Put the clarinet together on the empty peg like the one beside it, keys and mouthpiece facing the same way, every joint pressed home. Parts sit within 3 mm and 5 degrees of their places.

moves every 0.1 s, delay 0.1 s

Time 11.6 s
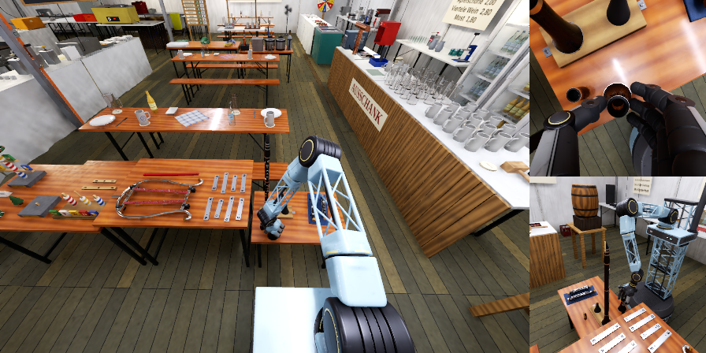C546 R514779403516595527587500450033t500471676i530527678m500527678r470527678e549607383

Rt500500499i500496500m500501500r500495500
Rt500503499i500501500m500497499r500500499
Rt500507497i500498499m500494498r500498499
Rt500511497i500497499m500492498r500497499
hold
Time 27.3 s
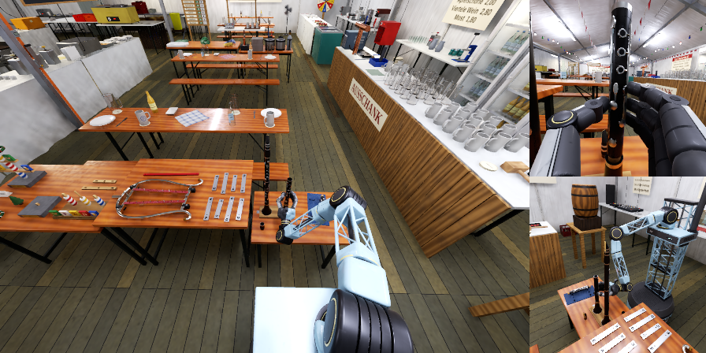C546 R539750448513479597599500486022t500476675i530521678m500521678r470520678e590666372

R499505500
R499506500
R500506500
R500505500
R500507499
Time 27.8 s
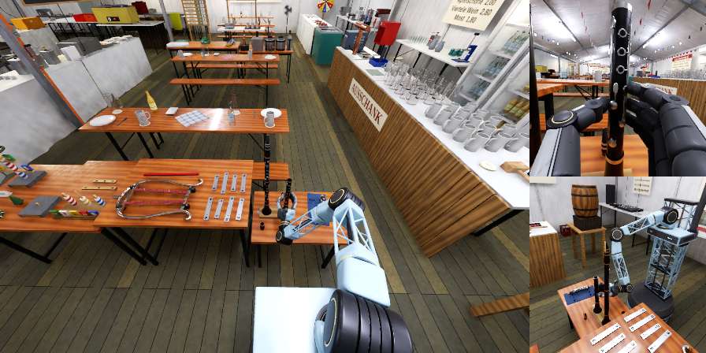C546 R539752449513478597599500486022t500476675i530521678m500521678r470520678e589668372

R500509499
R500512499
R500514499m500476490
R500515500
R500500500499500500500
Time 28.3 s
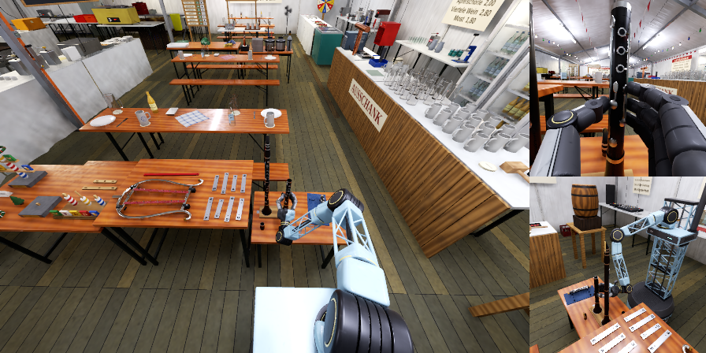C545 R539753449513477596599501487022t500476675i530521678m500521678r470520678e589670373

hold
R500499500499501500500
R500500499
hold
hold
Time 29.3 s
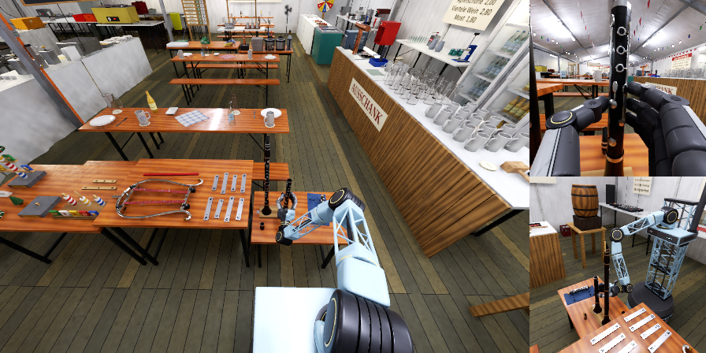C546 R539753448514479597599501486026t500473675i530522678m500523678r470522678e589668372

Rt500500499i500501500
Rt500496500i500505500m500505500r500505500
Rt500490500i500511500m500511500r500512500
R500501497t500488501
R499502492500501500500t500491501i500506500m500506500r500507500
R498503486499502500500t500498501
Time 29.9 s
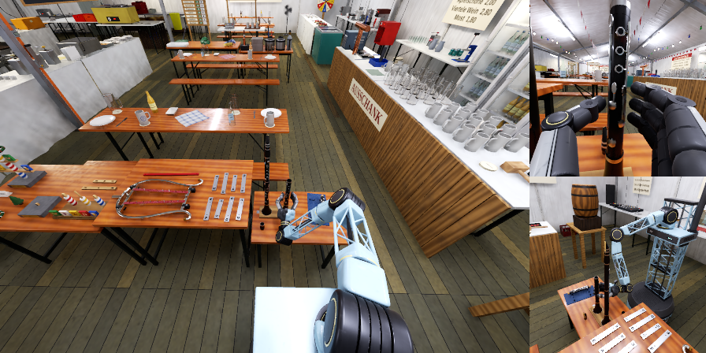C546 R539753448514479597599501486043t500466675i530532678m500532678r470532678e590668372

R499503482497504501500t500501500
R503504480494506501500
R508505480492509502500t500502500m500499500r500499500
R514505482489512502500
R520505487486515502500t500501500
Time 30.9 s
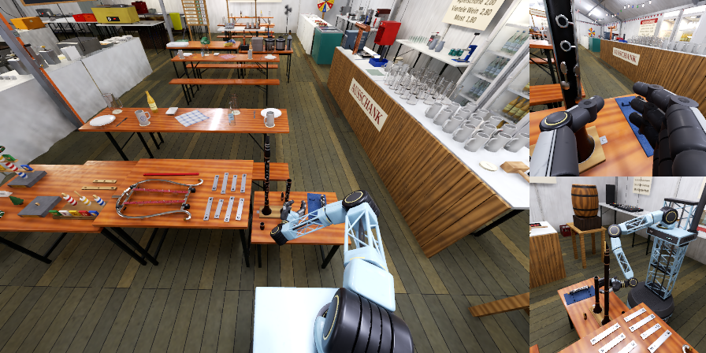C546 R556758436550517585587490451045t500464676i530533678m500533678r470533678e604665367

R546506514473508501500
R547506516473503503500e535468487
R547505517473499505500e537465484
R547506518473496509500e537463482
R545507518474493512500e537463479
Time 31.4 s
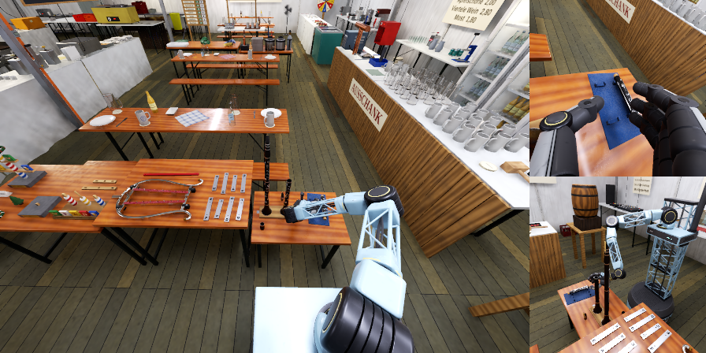C546 R580762442558554562581468452045t500464676i530533678m500533678r470533678e620651361

R543508517476491515500e535468477
R542510515478490517500e530475478
R536512513481491518500e524485480
R531514511484493517500e516494485
R526517509487494515500e509505491
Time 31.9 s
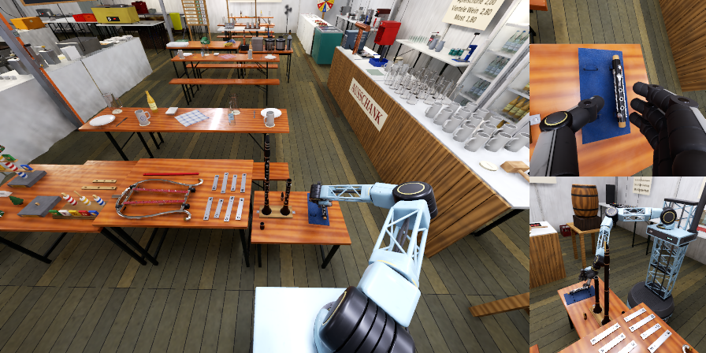C546 R601768450532586539594476477045t500464676i530533678m500533678r470533678e636636351

R523519507489495514500e506513493
R518517505491496511500e504519494
R513512504494497508500e502518496
R506509501497498505500
R503504500499499502500
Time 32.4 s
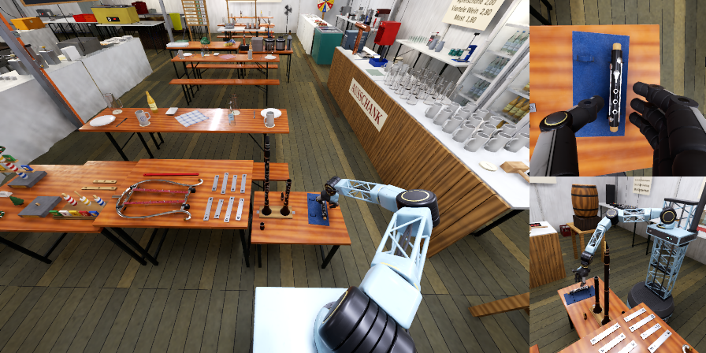C546 R611777454509597524599494488045t500464676i530533678m500533678r470533678e638643348

hold
hold
hold
hold
R499503500
R499508501
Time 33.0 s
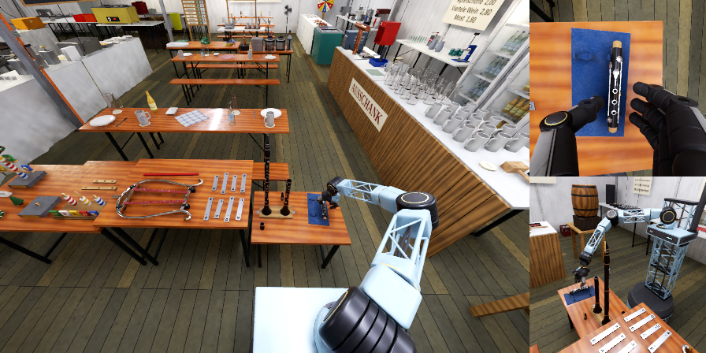C546 R612778454507597523599496488045t500465676i530533678m500533678r470533678e639644347

R498515501499500500500
R498521501
R498525502500501500500
R499526502
R500522502
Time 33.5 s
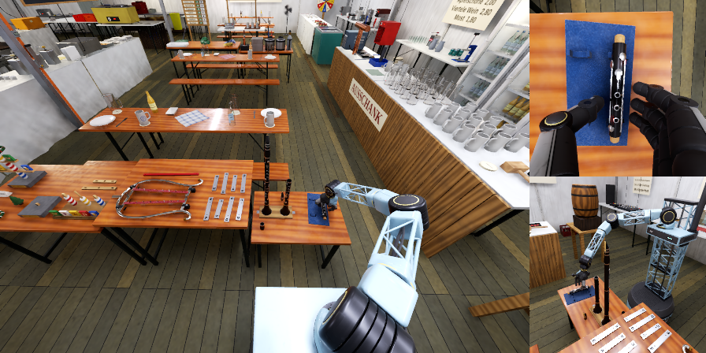C546 R611788454507597522599496488045t500464676i530533678m500533678r470533678e636651349

R501518502t500502500i500498500m500498500r500497500
R501511502t500506500i500495500m500494500r500494500
R500506501t500509500i500491500m500491500r500491500
Rt500511500i500489500m500489500r500489500
Rt500512500i500488500m500489500r500494500
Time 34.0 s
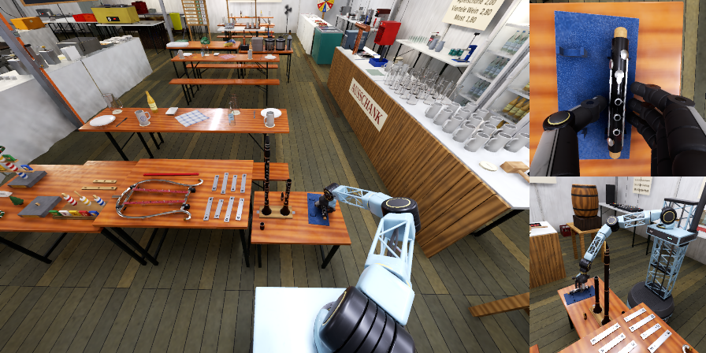C546 R611794455507597523599496488032t500470676i530527678m500526678r470526679e632657351

R500500500t500506500i500495500m500494500r500494500
Rt500502499i500499499m500498499r500498499
Rt500517493i500492497m500491496r500490497
Rt500532484i500484493m500483493r500483493
Rt500540477i500478491m500477490r500478490
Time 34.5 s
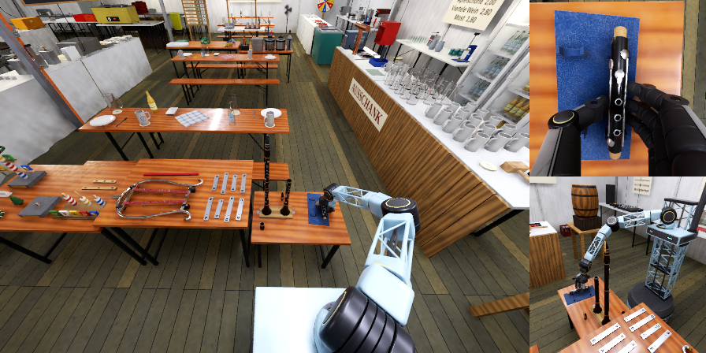C546 R611795455507597523599496488022t500476676i530522678m500521678r470521678e632657351

Rt500541476i500477490m500476490r500477490
Rt500541476i500477491m500475490r500476490
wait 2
Ri500476490
R500496500500500499500
R500491499
R498483499502501498500
R496475498505501495500
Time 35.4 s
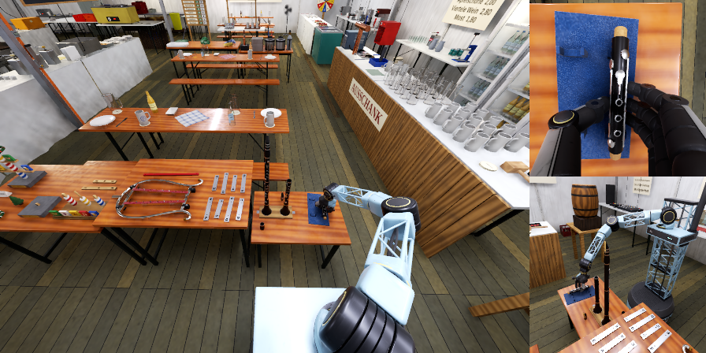C546 R611793455508597523599495488020t500478675i530521678m500521678r470520678e632656351

R493466498507502492500e508468500
R490462496509503490500
R487459496511504488500
R483457495513505486500e499471504
R480456494516507485500
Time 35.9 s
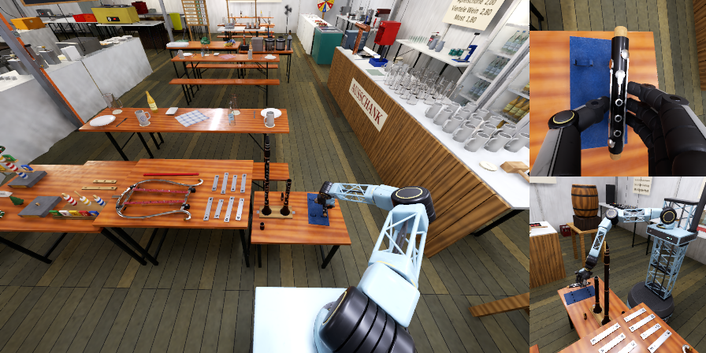C546 R608776454523591535597482482020t500478675i530521678m500521678r470520678e635639351

R479454493518508485500
R477451493520508485500e487489512
R475449493521507486500e488493511
R475449492522507488500e487495511
R476449493522505491500e488494511
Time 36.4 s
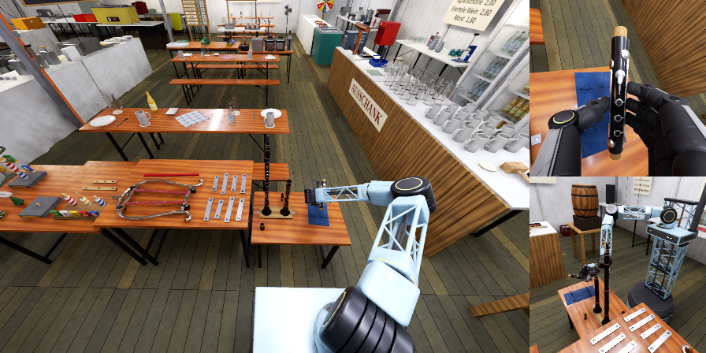C546 R597751451550566556587468461020t500478675i530521678m500521678r470520678e632631355

R475447494522504494500e488493510
R474450494522501496500e490495508
R472451496521498498500e492493506
R471452497520495499500e493490505
R471452497520493500500e495490503
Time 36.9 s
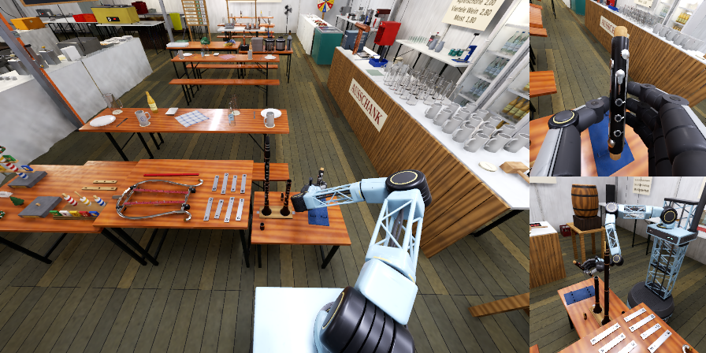C546 R584725448556536574582479448020t500478675i530521678m500521678r470520678e628627359

R470453498520490500500
R470453498519487500500
R469454499519484500500
R468459500519482499500
R467467501517482498500
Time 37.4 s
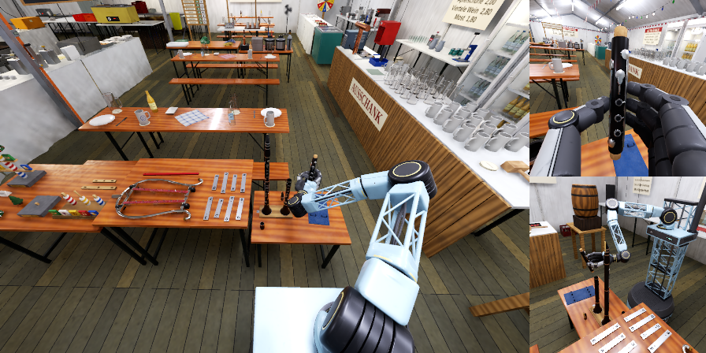C546 R570699447542511590591495458020t500478675i530521678m500521678r470520678e626617359

R467474502516483498500
R470484503514485498500
R474492504511487498500
R480498504507491498500
R486501502505495499500
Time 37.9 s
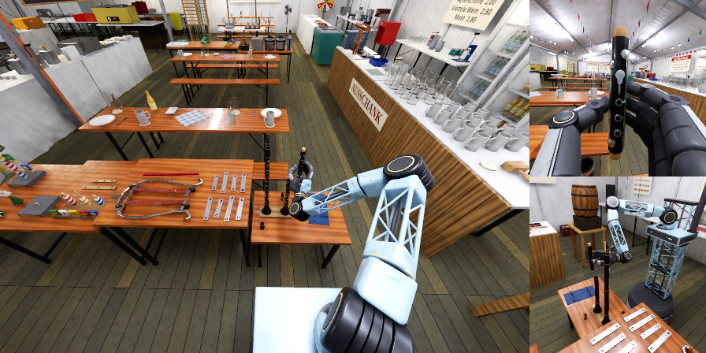C546 R551685449512482598599500488020t500478675i530521678m500521678r470520678e621613362

R492502501503497499500
hold
hold
hold
hold
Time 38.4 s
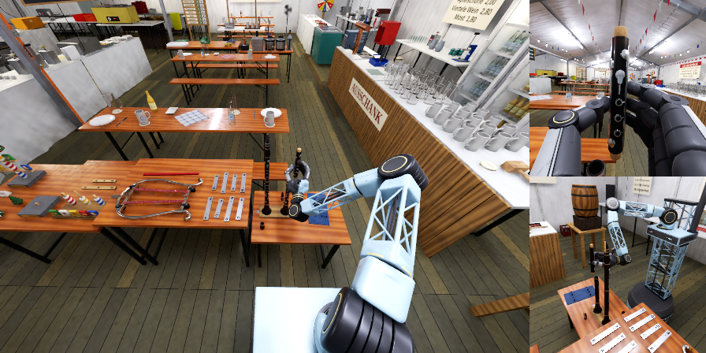C546 R547685450506477597600499494020t500478675i530521678m500521678r470520678e619615364

R497500499
R492501499500501501500
R486503498499502501500
R482504497499503501500
R484505497500502501500
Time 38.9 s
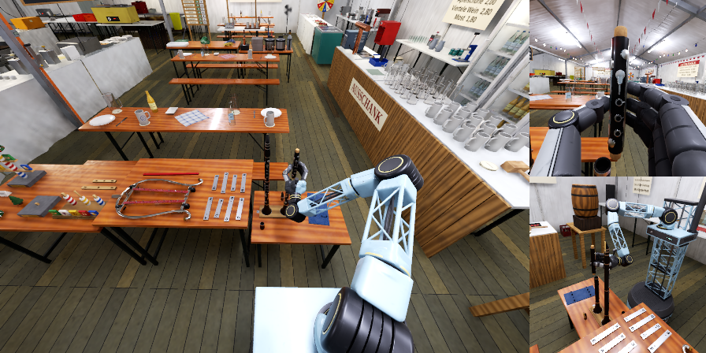C546 R543686449508478597600500492020t500478675i530521678m500521678r470520678e617617365

R489507498
R494508499
R497506500
R499504500
R501503500
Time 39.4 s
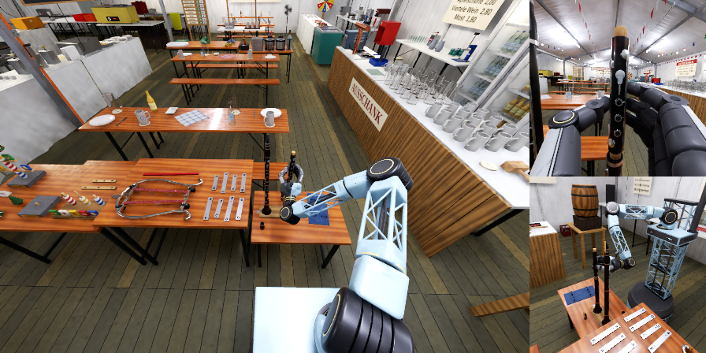C546 R539690448510478597600501490020t500478675i530521678m500521678r470520678e613622368

R501502500
R501501500500501500500
R500500500
hold
hold
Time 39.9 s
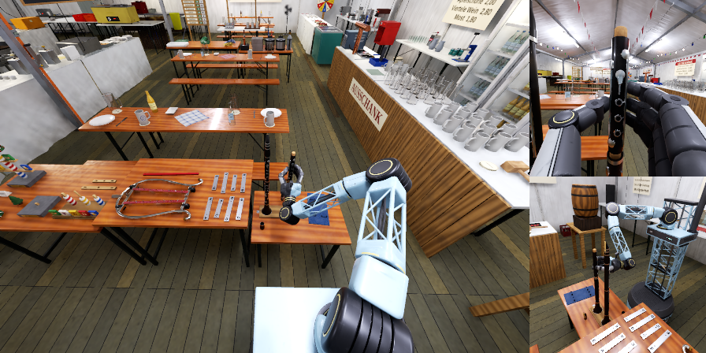C546 R539691448510478597599501490020t500478675i530521678m500521678r470520678e613623368

hold
R500501500t500540477m500475489
R500503500
R500504500
R500505500
R500505500
R501505500
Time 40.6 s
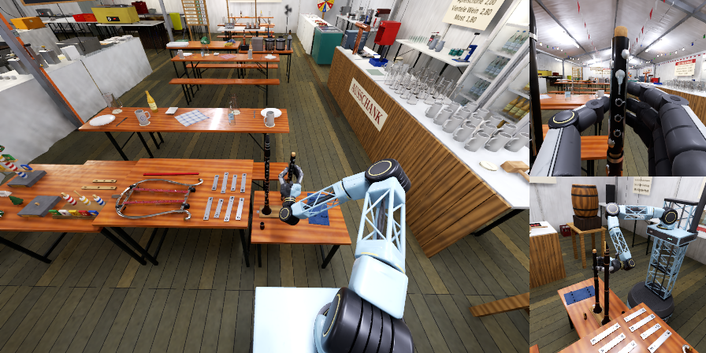C546 R539692448510478597599501490020t500478675i530521678m500521678r470520678e612624369

R501506500
R500507500
R500509500
R500510499
R501510499
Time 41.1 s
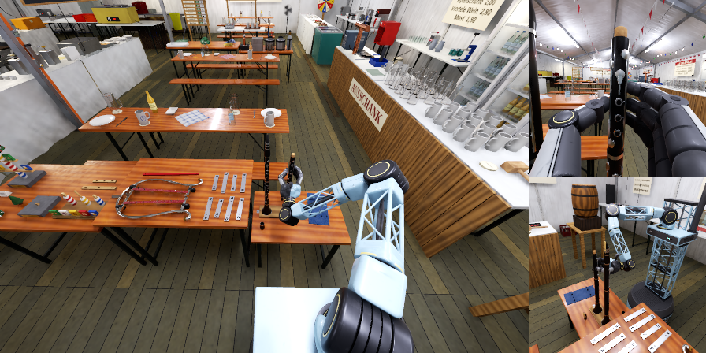C546 R539694449511477597599502490020t500477675i530521678m500521678r470520678e612626369

R501512500
R501514500
R501517500
R500500501499500500500
R500497500
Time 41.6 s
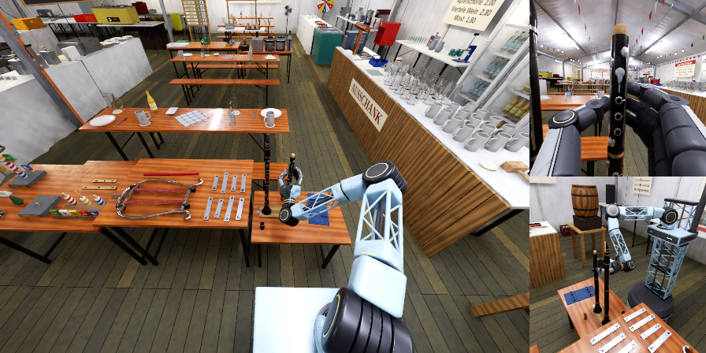C545 R539695449510476597599502490020t500478675i530520677m500521678r470519678e611628370

hold
hold
hold
hold
R501500499499500500500t500524489i500487495m500486495r500487495
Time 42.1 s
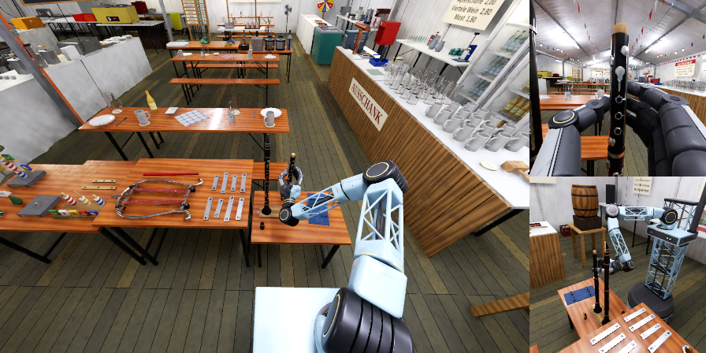C546 R539694448510477597599502490020t500478675i530521677m500521678r470519678e611627369

Rt500502500i500499500m500498500r500499500
R500500499t500499500i500501500m500501500r500501500
hold
Rt500500499
Ri500501500m500501500r500500499
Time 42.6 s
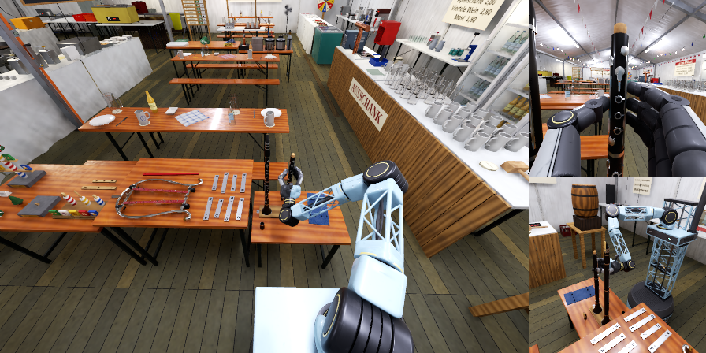C546 R539694448510477597599502490025t500475675i530522678m500523678r470521678e612627369

Rt500497500i500504500m500504500r500504500
Rt500491500i500510500m500510500r500511500
Rt500491501
Rt500488502i500514502m500511501r500514502
Rt500476506i500535504m500523505r500534504
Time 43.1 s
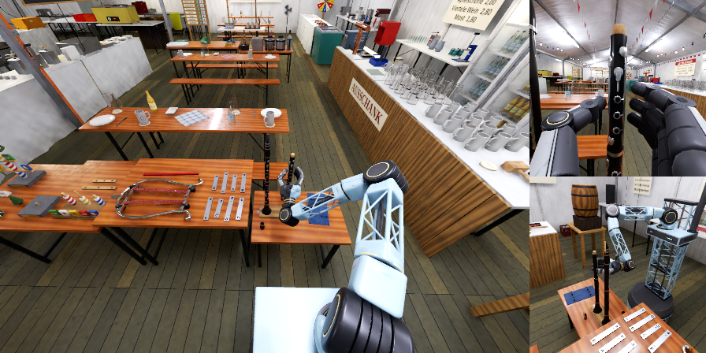C546 R539694448510477597599502490041t500467676i530531678m500532678r470531678e612627369

Rt500462505i500560498m500541504r500567495
Rt500451500i500571485m500549499r500577481
Ri500555480m500538495r500552481
Ri500535480r500524487
Rt500487495i500518487r500514489
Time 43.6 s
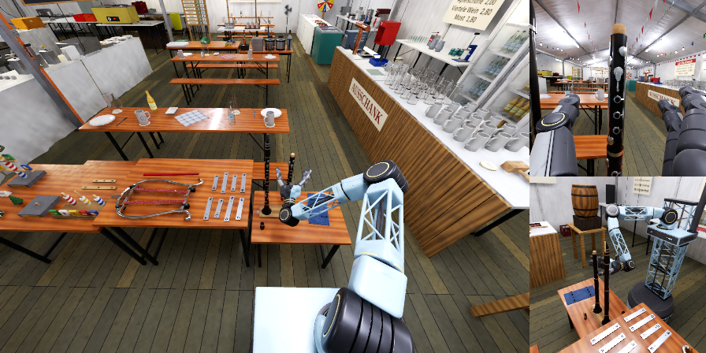C546 R539694448510478597599502490140t500420680i530607670m500583681r470610668e612627369

Rm500502499r500510492
Rt500495498
R500501497t500501499m500496500
R500502494499499500500t500506500m500493500
R499503488498498499500t500510500m500490500r500501499
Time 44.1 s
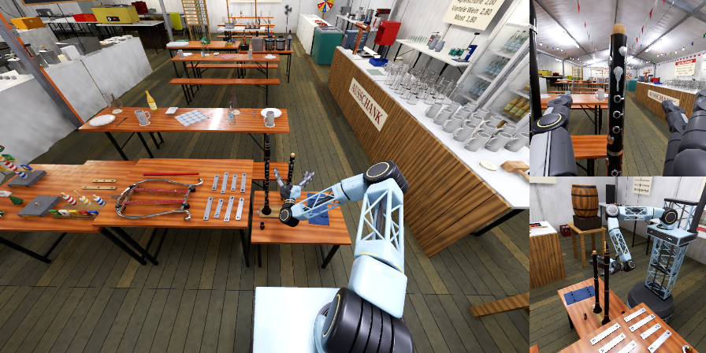C546 R539695448510478597599502490152t500409676i530624657m500589678r470624658e612627369

R498504483498498499500t500511499m500490499
R495506477496496499500t500509499m500490499
R492509472493494499500t500507500m500490500
R490512469490491498500t500506500m500490500
R486514468487488497500t500506500m500489500
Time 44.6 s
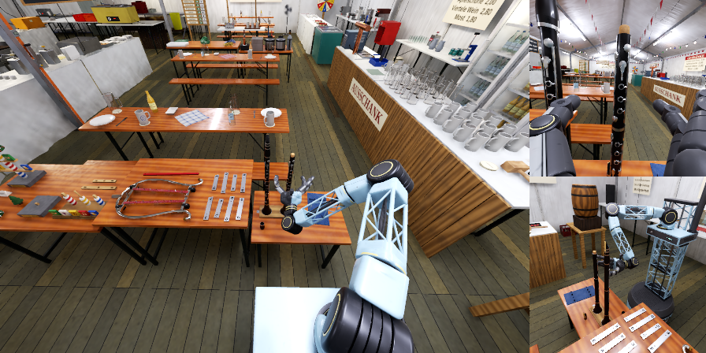C546 R536698436503486599600499497125t500424676i530624657m500571678r470625657e614624368

R482518470483486497500t500507500m500489500
R480522472480485498500t500508499m500488500
R479527475478485498500t500508499m500495500
R479532479477486498500t500508500m500495500
R479538484477488498500t500508500
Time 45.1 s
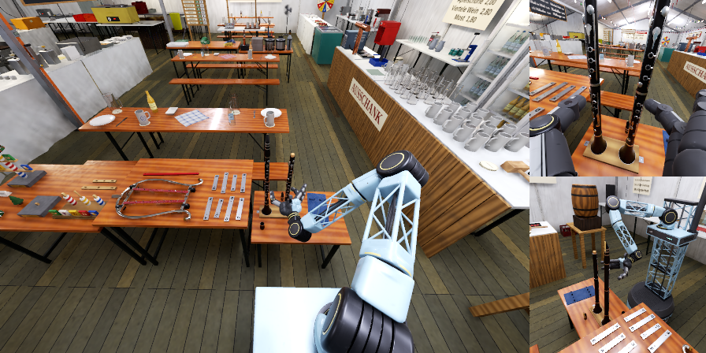C546 R526711422478518596597499523100t500434676i530624657m500557678r470625657e617612365

R479543487476490497500t500503500
R480547490476492496500t500512500i500497503m500477498r500496503
R480548492477494496500t500499500i500500499m500499500r500500501
R480549494477497495500t500501500m500504500
R480550494477498493500t500502500m500508501
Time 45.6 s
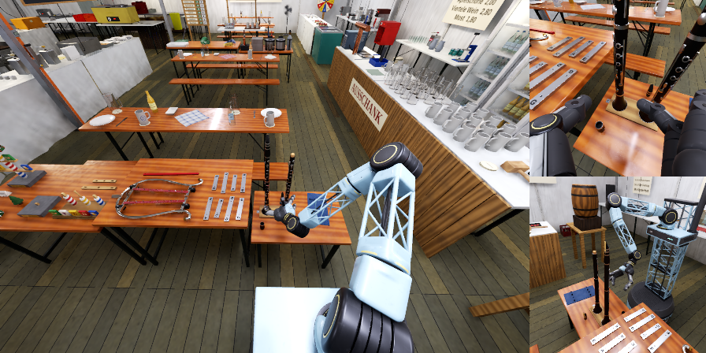C546 R515735415467554577593506535082t500442676i530622659m500546678r470623658e610606368

R480550494477499491500t500502500i500503497m500505500
R480549493477499490500t500502500i500503497
R481545494479500490500i500503497e437493519
R483540494481500490500e438496515
R485536494483500490500i500503497
